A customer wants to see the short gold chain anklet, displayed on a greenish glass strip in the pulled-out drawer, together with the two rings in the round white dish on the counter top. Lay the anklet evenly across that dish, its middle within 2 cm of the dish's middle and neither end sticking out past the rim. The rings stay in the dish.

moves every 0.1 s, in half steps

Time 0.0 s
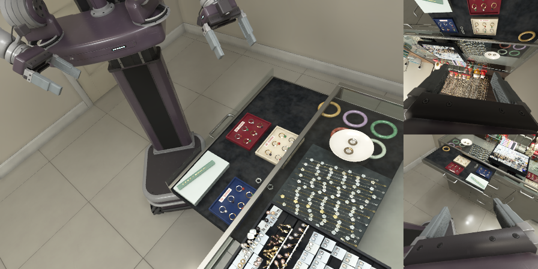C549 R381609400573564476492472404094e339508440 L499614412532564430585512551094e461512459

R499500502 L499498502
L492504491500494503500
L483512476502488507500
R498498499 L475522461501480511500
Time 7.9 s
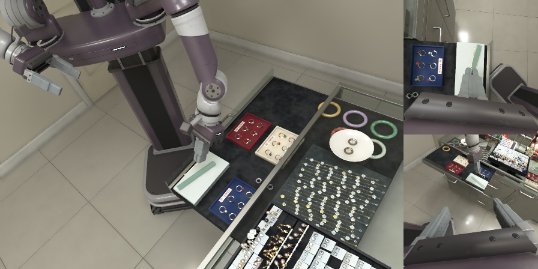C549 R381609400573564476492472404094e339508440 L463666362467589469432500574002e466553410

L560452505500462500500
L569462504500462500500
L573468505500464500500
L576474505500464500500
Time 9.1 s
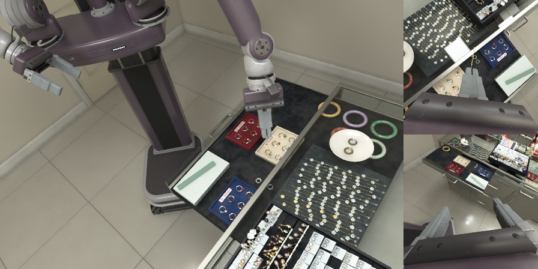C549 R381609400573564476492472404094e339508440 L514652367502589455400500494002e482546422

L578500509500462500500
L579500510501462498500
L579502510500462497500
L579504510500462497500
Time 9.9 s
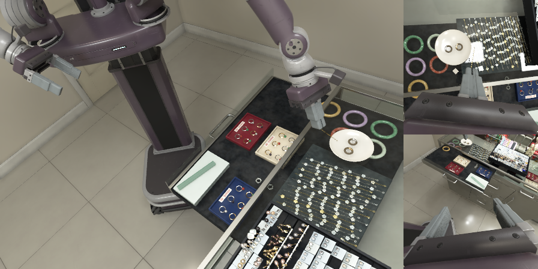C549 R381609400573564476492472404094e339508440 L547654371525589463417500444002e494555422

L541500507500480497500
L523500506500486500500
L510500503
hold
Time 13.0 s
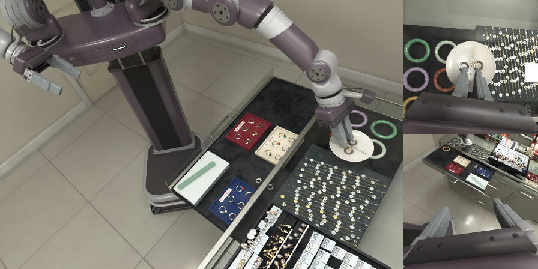C549 R381609400573564476492472404094e339508440 L566671368530589467426500433016e498586422

L497476503
L495460506
L490448510500500500540
L482436516500500500540
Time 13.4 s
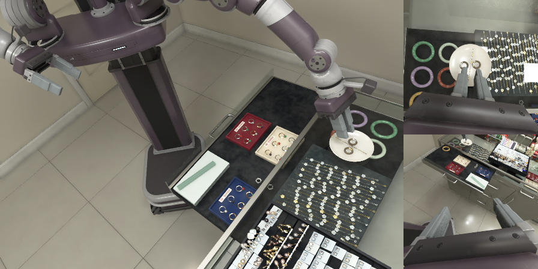C549 R381609400573564476492472404094e339508440 L565663369530589466426500433017e499576422

L473432527500500500540
L467434535500500500540
L463440537500500500537
L464452535
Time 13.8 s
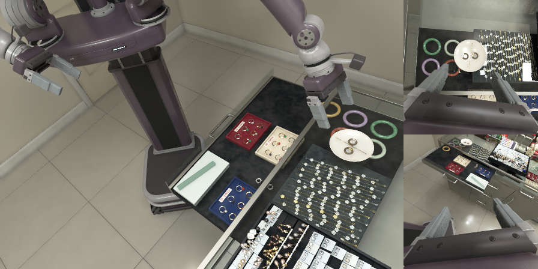C549 R381609400573564476492472404094e339508440 L559650375531589466426500433094e496555425

L469466529502500501500
L482482516
hold
hold
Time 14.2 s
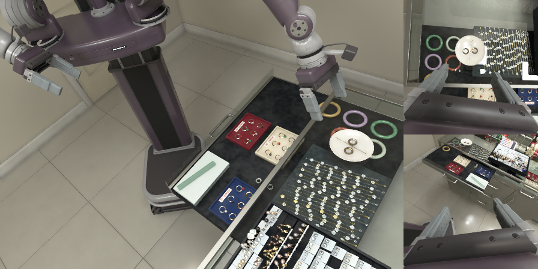C549 R381609400573564476492472404094e339508440 L555646378531589467426500433094e494548426

hold
hold
hold
hold
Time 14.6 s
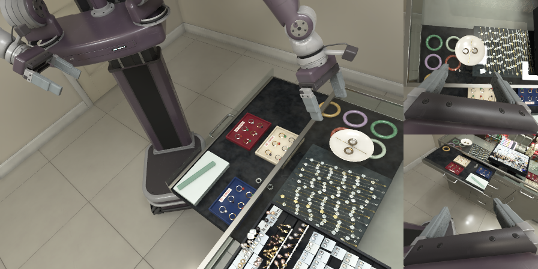C549 R381609400573564476492472404094e339508440 L555646378531589467426500433094e494548426

hold
hold
hold
hold
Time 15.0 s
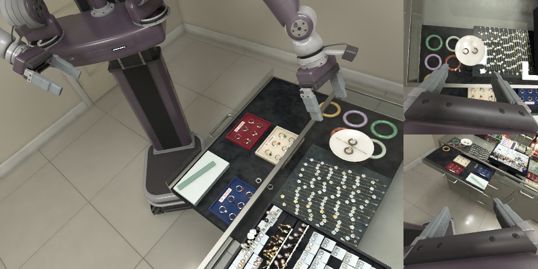C549 R381609400573564476492472404094e339508440 L555646378531589467426500433094e494548426

hold
hold
hold
hold
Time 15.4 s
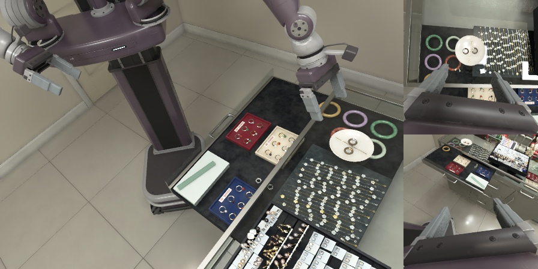C549 R381609400573564476492472404094e339508440 L555646378531589467426500433094e494548426

done
